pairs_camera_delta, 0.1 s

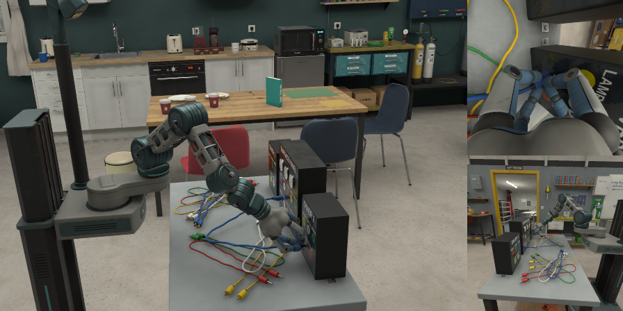R 209 276 1499, 72 62 32, 57 -26 -78, 11, tips 0 -21 156, 9 0 150, 0 9 151, -19 0 155. Base. Camera 862, -3 -94 -35

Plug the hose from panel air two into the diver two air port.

position x=+8 y=-1 z=+0 rotation rx=+0.0 ry=-1.1 rz=+0.1 grip=-11 thumb thumb_x=+1 thumb_y=+29 thumb_z=-18 index index_x=-28 index_y=+0 index_z=-23 middle middle_x=+0 middle_y=-28 middle_z=-24 ring ring_x=+40 ring_y=-2 ring_z=-31 | base forward=+0 left=+0 turn_left=+0.0
